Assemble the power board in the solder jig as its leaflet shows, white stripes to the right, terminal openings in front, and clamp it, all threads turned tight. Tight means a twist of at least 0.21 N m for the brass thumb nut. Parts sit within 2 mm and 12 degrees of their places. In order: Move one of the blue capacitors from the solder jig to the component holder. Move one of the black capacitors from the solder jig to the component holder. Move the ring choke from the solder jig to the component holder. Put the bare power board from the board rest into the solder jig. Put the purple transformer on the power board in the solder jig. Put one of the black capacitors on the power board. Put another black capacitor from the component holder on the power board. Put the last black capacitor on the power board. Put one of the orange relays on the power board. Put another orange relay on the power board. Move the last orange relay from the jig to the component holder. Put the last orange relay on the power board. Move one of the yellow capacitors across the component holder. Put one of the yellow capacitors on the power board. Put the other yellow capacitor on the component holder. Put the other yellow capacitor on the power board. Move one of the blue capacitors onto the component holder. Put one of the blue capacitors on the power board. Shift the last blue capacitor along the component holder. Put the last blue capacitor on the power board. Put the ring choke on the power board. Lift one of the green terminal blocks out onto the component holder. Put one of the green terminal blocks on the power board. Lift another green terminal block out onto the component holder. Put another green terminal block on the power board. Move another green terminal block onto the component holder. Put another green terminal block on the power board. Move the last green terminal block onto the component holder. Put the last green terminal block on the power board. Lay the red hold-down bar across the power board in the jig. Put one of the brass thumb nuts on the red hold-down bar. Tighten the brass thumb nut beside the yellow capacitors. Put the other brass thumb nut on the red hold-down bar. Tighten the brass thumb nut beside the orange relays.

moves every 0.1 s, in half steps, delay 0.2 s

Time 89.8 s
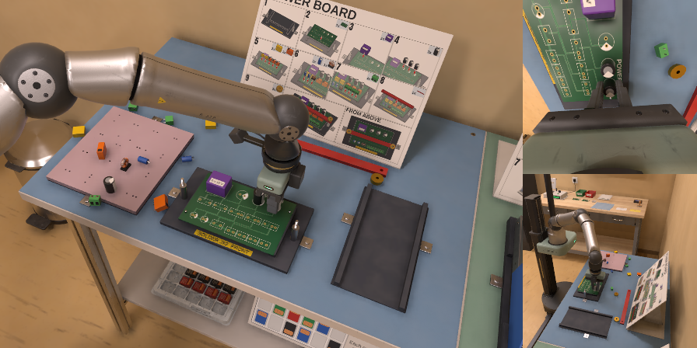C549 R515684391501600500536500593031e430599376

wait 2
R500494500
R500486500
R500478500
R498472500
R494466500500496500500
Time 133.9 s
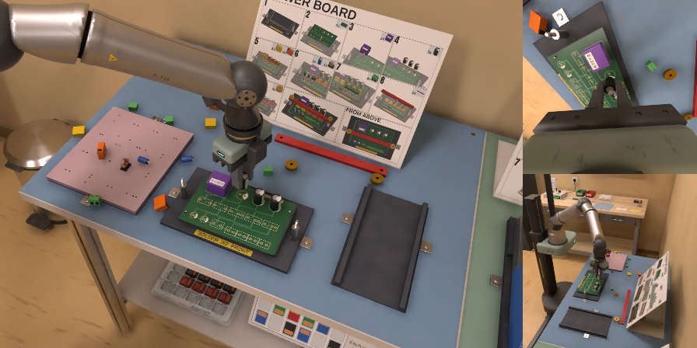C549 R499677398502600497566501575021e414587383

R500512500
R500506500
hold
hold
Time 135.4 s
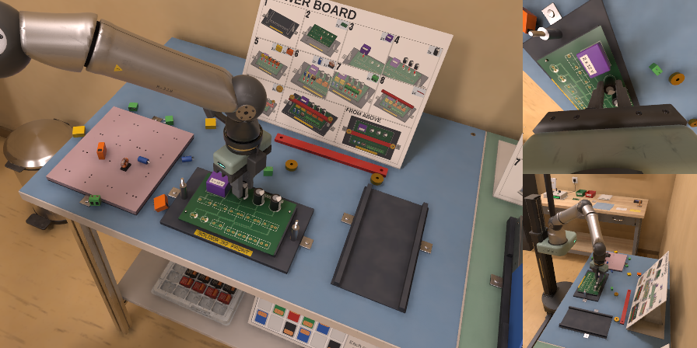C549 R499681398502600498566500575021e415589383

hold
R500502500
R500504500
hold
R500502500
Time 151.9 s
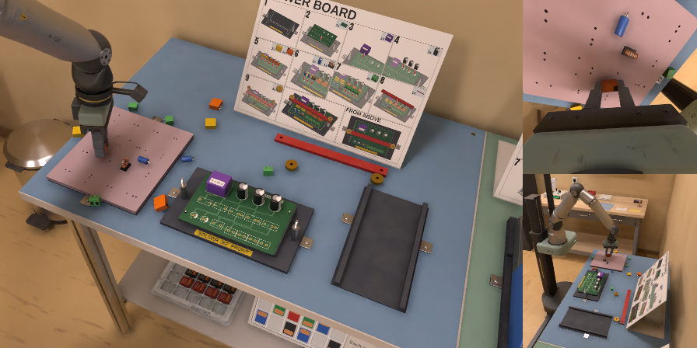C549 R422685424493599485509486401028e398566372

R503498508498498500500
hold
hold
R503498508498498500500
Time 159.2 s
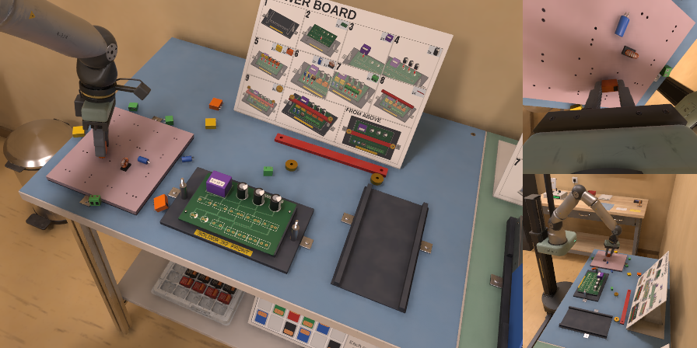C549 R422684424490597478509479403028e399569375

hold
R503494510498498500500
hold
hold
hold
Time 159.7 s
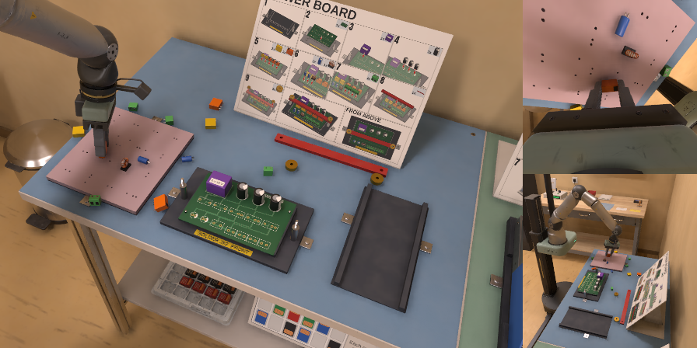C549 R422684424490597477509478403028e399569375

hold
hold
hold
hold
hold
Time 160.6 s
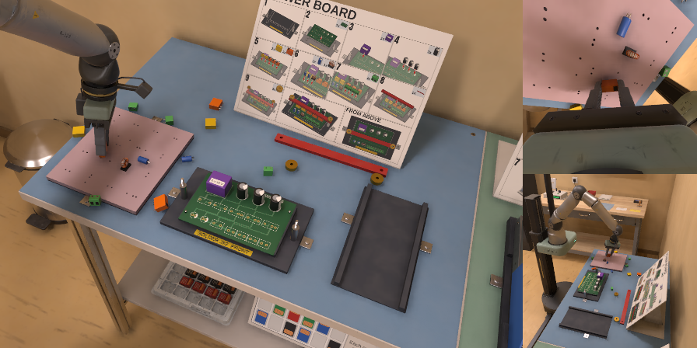C549 R422684424489596475511476403028e399570376

hold
R501496508498502498500
R501496508496502500500
hold
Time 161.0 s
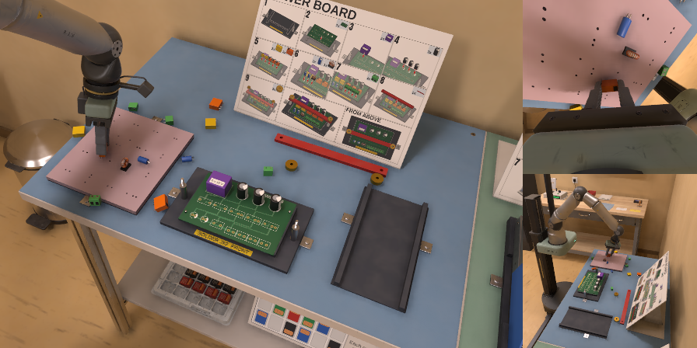C549 R422684425488595472512474404028e400571377

R501498508498502498500
R501498508498502498500
R503498508498502500500
R501498508498502500500
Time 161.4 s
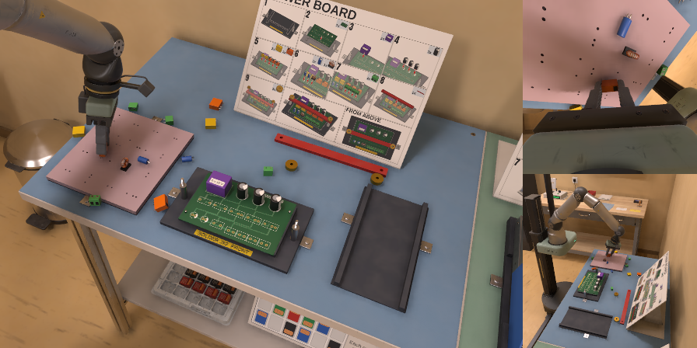C549 R422684425488595470512472405028e400572378

R501498508498502498500
R501498508498502498500
R501498508498504500500
R501498508498504500500
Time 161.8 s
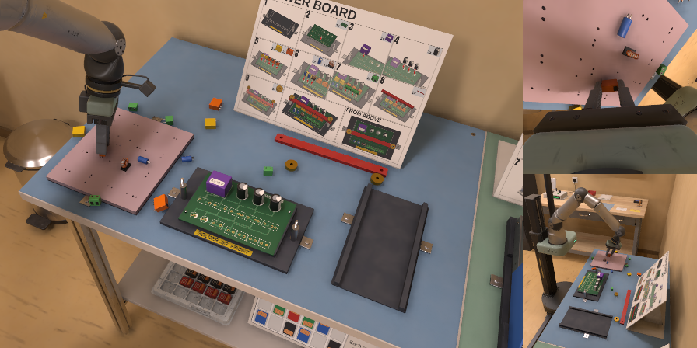C549 R422684425487594468512470405028e401573379

R501498508498502498500
R501498508498502498500
R501498508498502500500
R501498508498502500500
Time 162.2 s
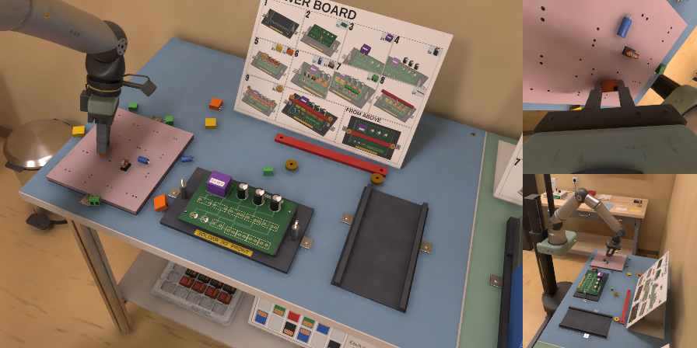C549 R422684425486593467512468406028e401574379

R501498508498502498500
R501498508498502498500
hold
hold
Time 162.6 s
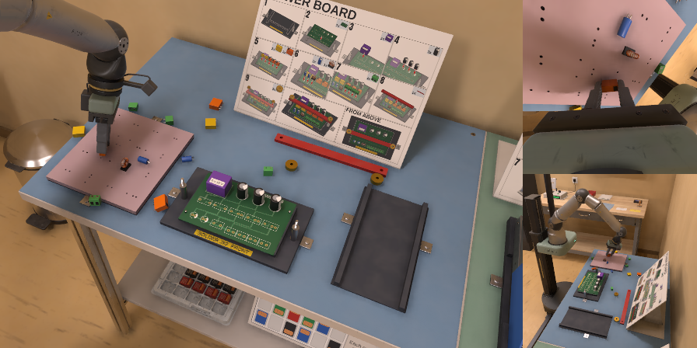C549 R422684425485593465512467407028e401574380

R503498508496502500500
R503498508494502502500
R503498508494502500500
R503498508496502500500
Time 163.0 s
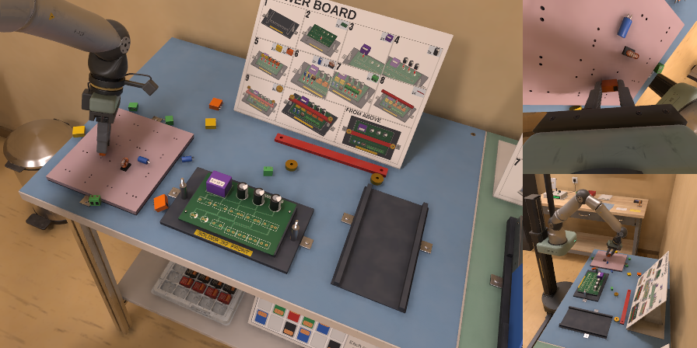C549 R422684425484591462513464408028e402576381

R503498508500502500500
hold
R504500506502500498500
R504500506500500498500
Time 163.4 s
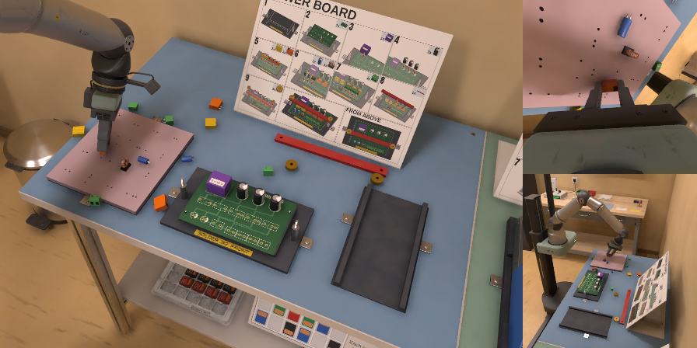C549 R422683425483589459512461409028e402578383

R503500508500500500500
hold
R504500506500498498500
R504500506500498498500
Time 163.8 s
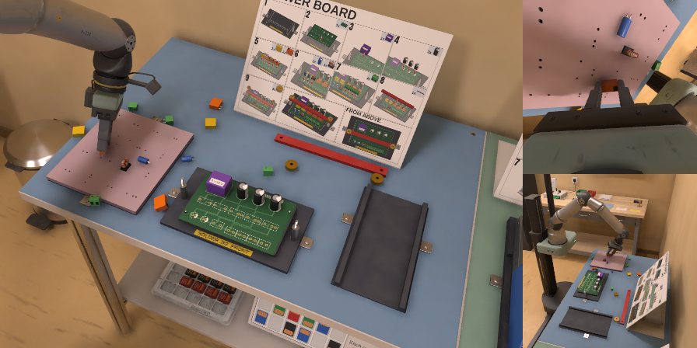C549 R423683425481589457512459410028e403579384

hold
R504500506500500500500
hold
R504500506500498498500
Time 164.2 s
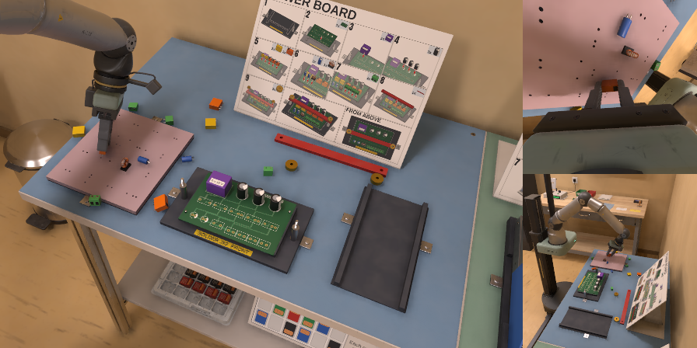C549 R423683426481588456513458410028e403579384

R502500506500498498500
R504500506498500500500
hold
hold
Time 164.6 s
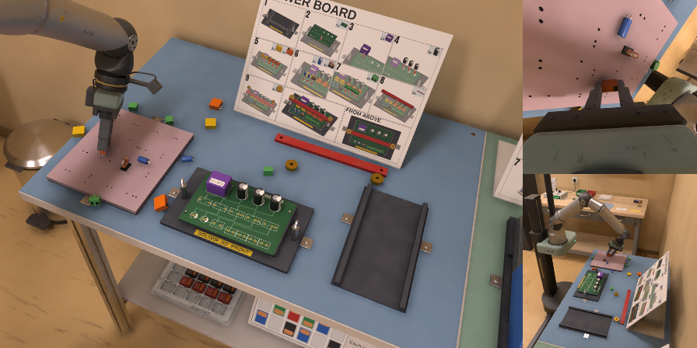C549 R423683426481587454513456411028e403580385

R502500506500498498500
hold
hold
R502498504506500498500
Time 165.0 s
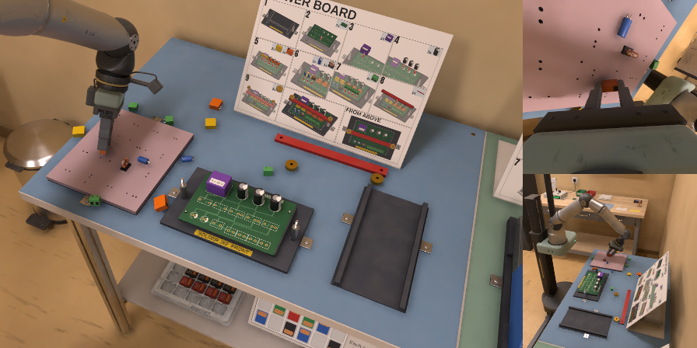C549 R423683426481586453513455412028e403581386

R500496500510500497500
R500494500512498495500
R500494500510498495500
R500494500508500497500
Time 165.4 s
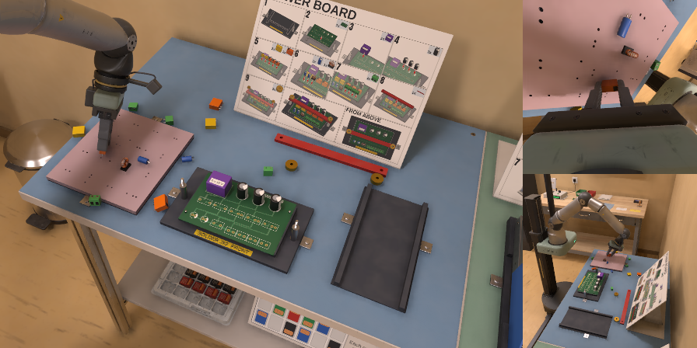C549 R423683425482589457512459410028e403579384

R500494500508500497500
R498494500510498495500
R498494500510498495500
R500494500508500497500
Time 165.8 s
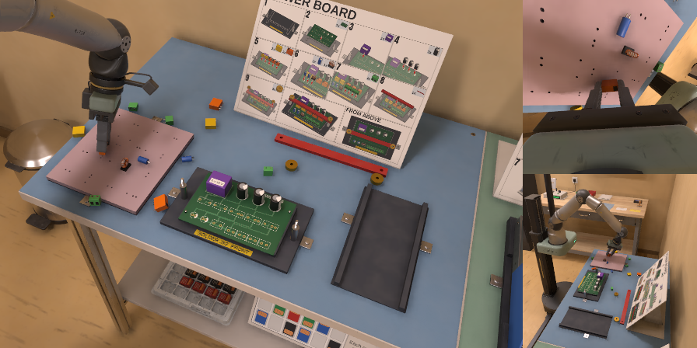C549 R422683425486593465511466406028e401574380

R500494500508500497500
R500494500510500497500
R498494500510498497500
R498494498510498497500
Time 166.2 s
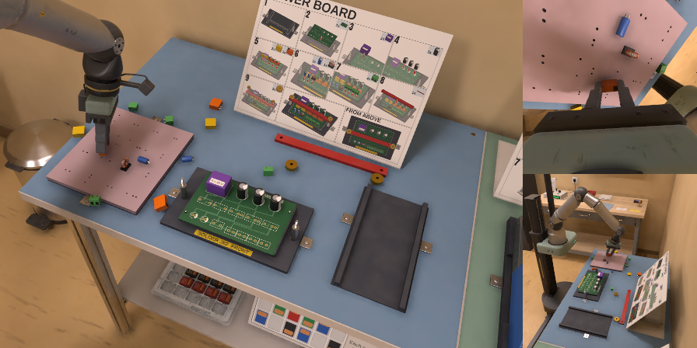C549 R422683425488595472510473404028e400571377

R498494498510500497500
R498494498510500497500
R498494498510500497500
R498494498510500497500
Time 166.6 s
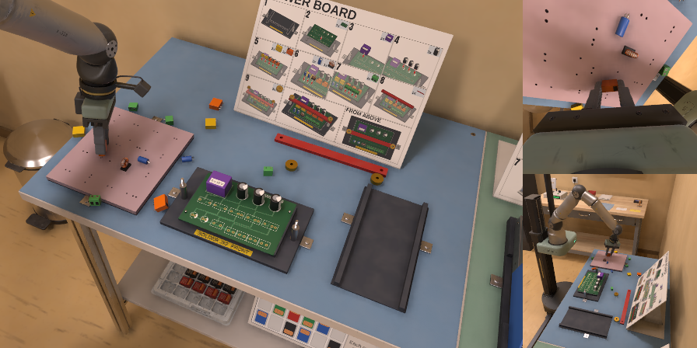C549 R422683425491597478509479403028e399569375

R498494498510498497500
R498494498510498497500
R498494498510500497500
R500502498508500497500
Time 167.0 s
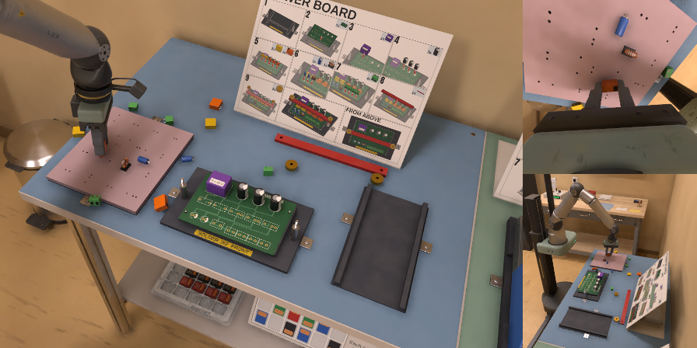C549 R422683424494599486509486401028e397566371

R500502498508500497500
R500500498510500497500
R500500498510500497500
R500500498510500497500
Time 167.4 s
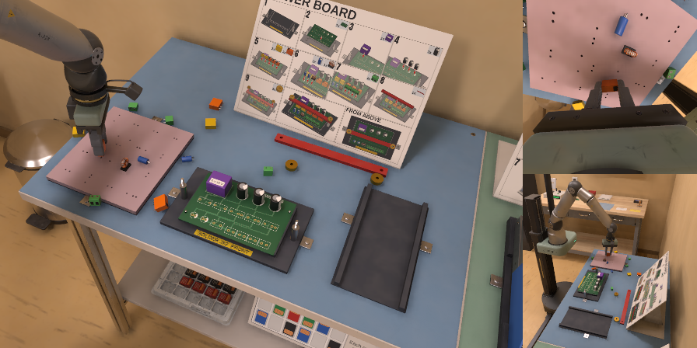C549 R422683424497600494509494401028e395562367

R498500498508500497500
R500500500506500496500
R500500500
hold
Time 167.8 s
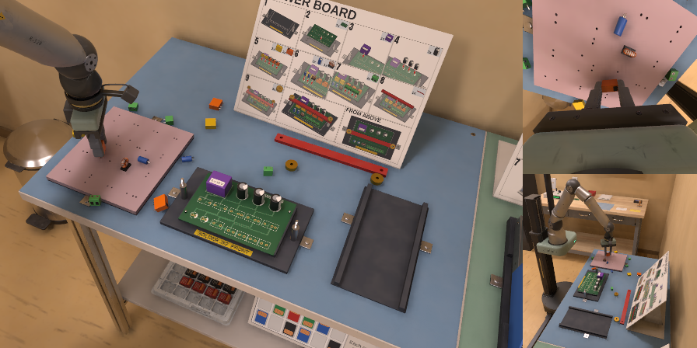C549 R422683424500600500509500400028e394561365

hold
R500496500
R500488500500502500500
R502478498500508500500
R508472497500514500500
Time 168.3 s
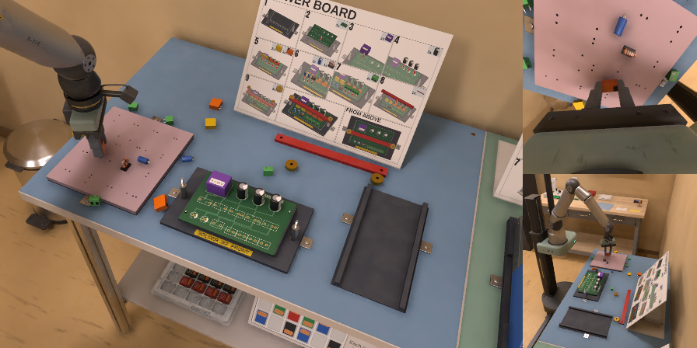C549 R422682424500600500509500400028e394560365

R521460491500522500500
R535450483500534502500
R560448470500546502500
R581450462500556500500
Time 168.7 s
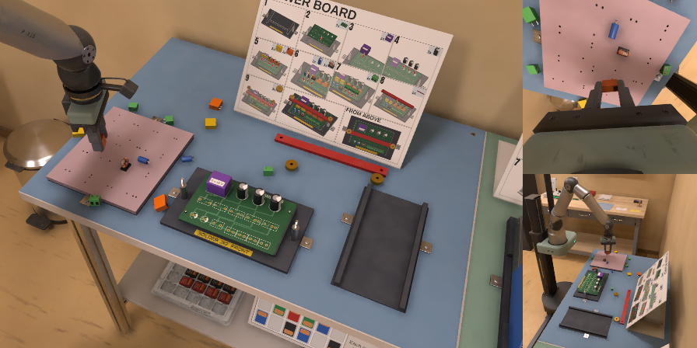C549 R425674422500600501495501400028e392557360

R596458455500560500500
R604468449500560500500
R610478448500560500500e526510500
R610484448500560500500
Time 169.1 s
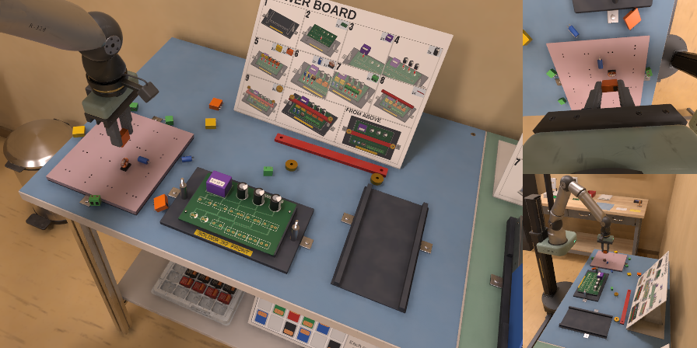C549 R443664413500600501453501412028e394556355

R608492450500560500500
R610498448500560500500
R610504448500558500500
R608510448500560500500
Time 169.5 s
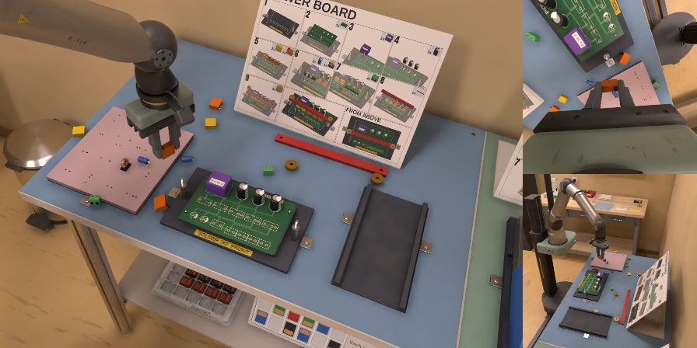C549 R468661401500600501418500442028e403561356

R608518448500562500500
R606524448500560500500
R602534451500560500500
R591542457500560500500
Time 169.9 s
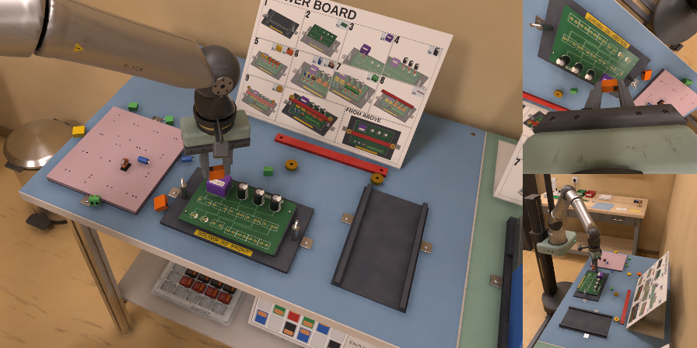C549 R489663391499600501402500480028e414568358

R571548467500552500500
R550550478500540500500
R527542488500528498500
R512532495500518498500
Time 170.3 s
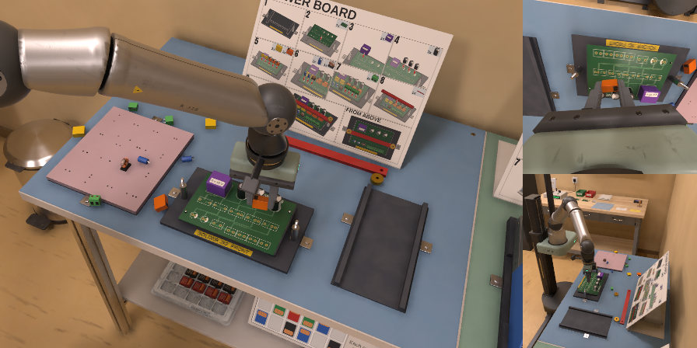C549 R510673381499600501404498527028e430584359

R504520496500510500500
R502516498
hold
hold
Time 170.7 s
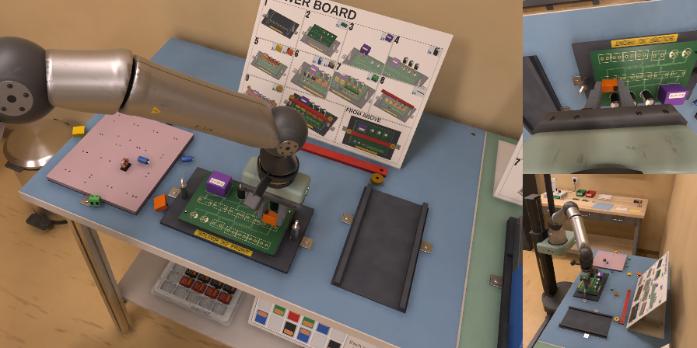C549 R513680380499600501408499539028e432587360

hold
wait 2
R500502502502500498500
R500504502502500496500
R498504500
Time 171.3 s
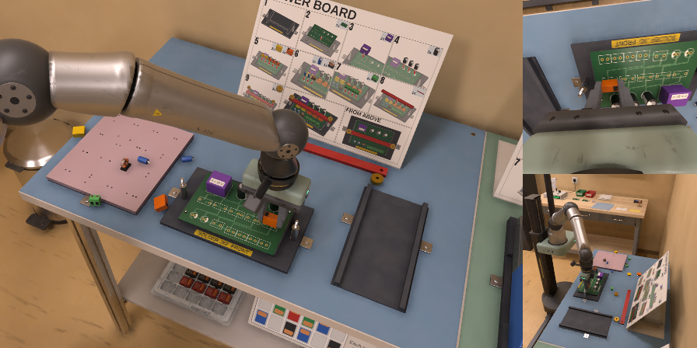C549 R513681380500600502408499539028e432587360

R498504500500500498500
R500504500
hold
R500502500
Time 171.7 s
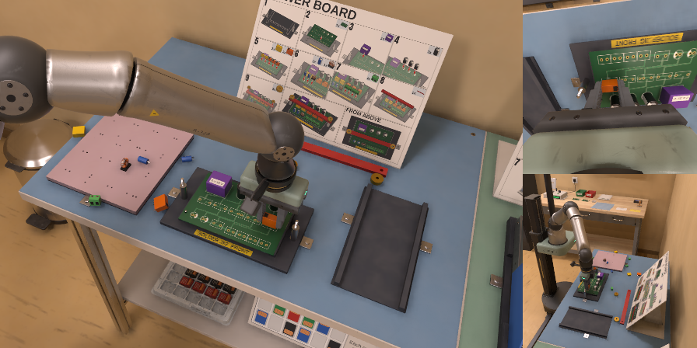C549 R513682380502600503408500539028e431586360

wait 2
R500502500
R500504500
R500504500
R500504500
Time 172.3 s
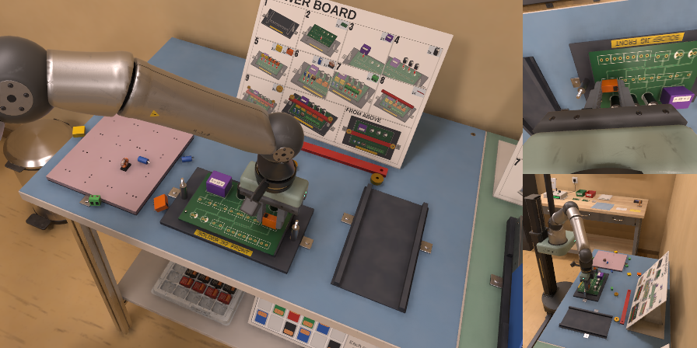C549 R513682380502600503408500539028e431586360

hold
R500500500500500500510
hold
hold
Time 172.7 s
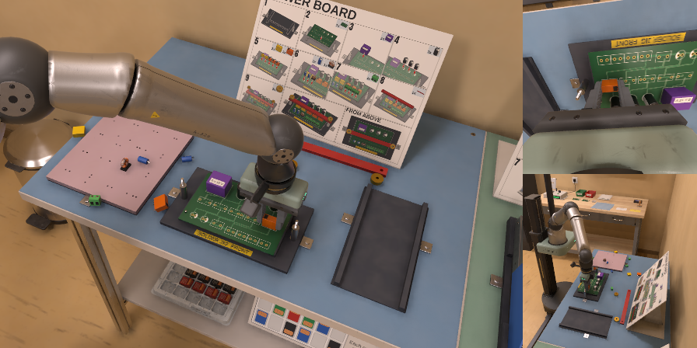C549 R513683380502600503408500539028e431587360

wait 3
R500496500
R500488500
R500478500
R500472502500504500500
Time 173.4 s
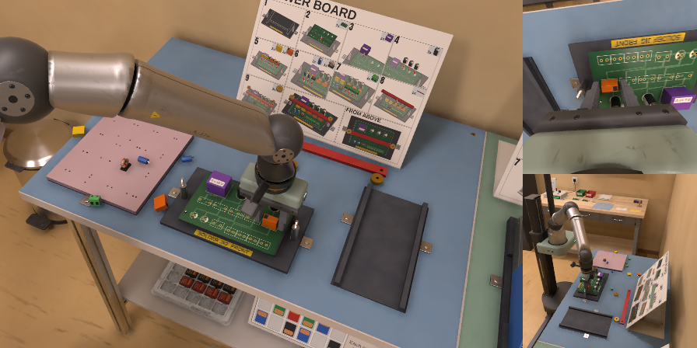C549 R513682380502600503408500539038e431586360

R495472516499514492500
R488472533495526484500
R478474555495534482500
R475482568497536480504
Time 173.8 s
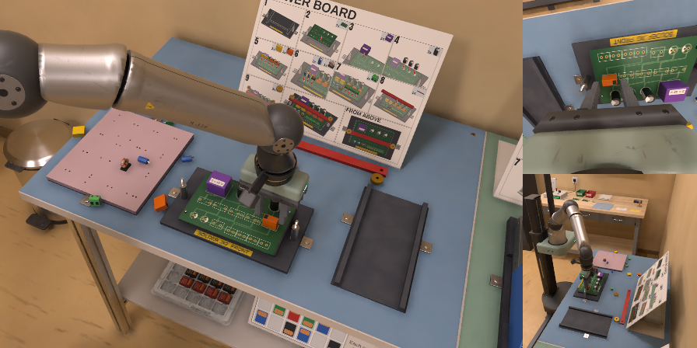C549 R512676382506600502411505546038e426582363

R470486584498538476500e433492571
R463488600498542474500
R460490607502544472500
R462494608504542470500
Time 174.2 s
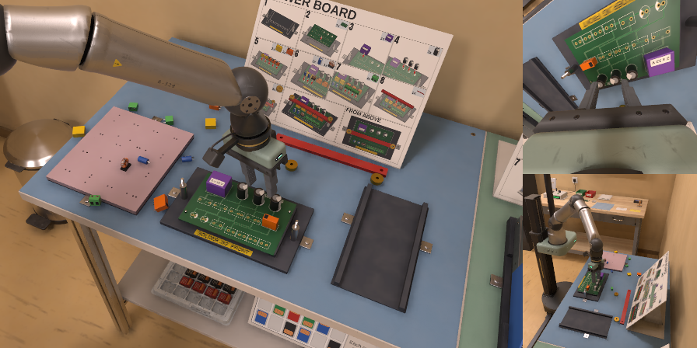C549 R507672396520598496427517566042e416579373

R460498609506540470500
R460500611508540471500
R460502611510540469500
R460504611510538469500
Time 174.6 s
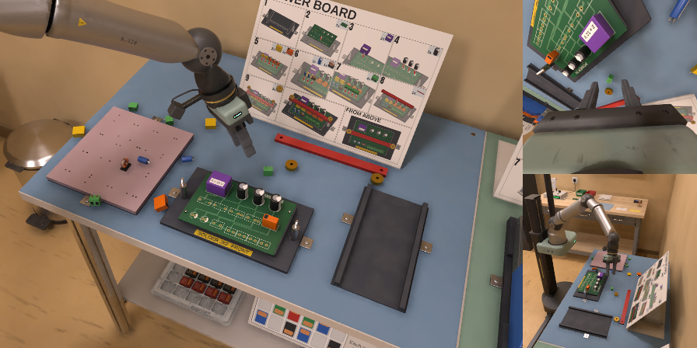C549 R497671423541591489461529588042e395587395

R460508611514536469500
R462512608516536467500
R462514604517536465500
R465518598519532465500
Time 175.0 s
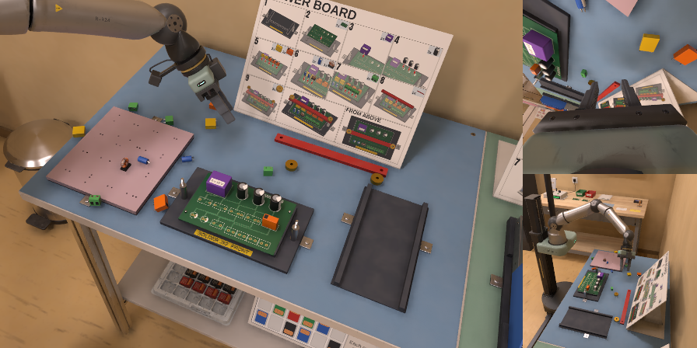C549 R488672448557580483495525597042e382605409

R472522578518528469500
R480524561516524473500
R485524539514516477500
R490524523511512483500
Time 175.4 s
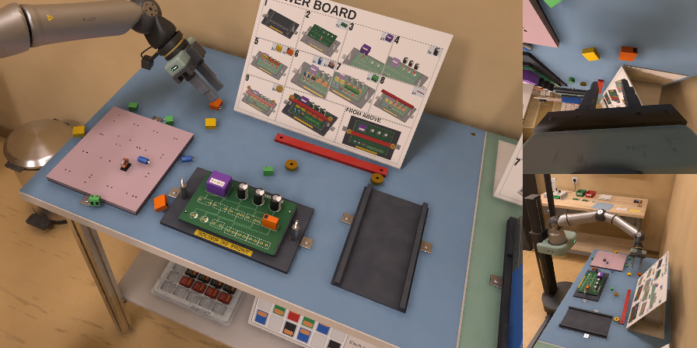C549 R481675466569569477520512597042e378621415

R497518512507508490500
R502514502
R500506500502500498500
hold
